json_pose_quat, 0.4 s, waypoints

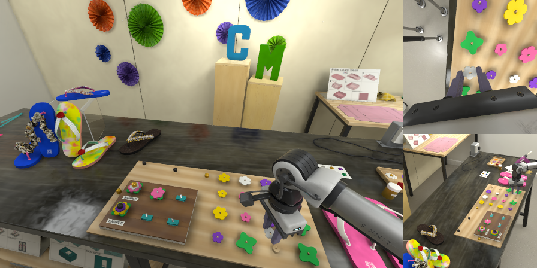R 569 -54 84, 0 0 -100, 83 55 0, 30. Base. Camera 254 30 555, 80 29 -53, 34 -94 0
{"arm": {"position": [0.569, -0.054, 0.084], "rotation": [0.001, 0.474, 0.881, 0.000], "gripper": 0.030}, "base": [0.000, 0.000, 0.000]}

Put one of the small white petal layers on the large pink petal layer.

{"arm": {"position": [0.587, 0.108, 0.095], "rotation": [-0.002, 0.518, 0.855, -0.002], "gripper": 0.022}}
